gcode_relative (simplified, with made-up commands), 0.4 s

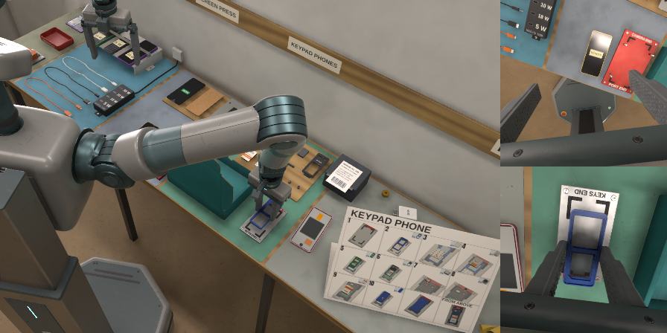R 235 -608 46, 1 0 -100, 49 87 0, 48. L 517 -66 348, 0 0 -100, 0 -100 0, 128. Base. Camera -593 -632 1279, 63 7 -77, 16 -99 5

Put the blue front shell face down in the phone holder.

T1 G91 G1 X-4.5 Y1.3 Z-5.7 A0.0 B0.0 C0.0 S46.0
T2 G91 G1 X0.3 Y-0.1 Z-0.2
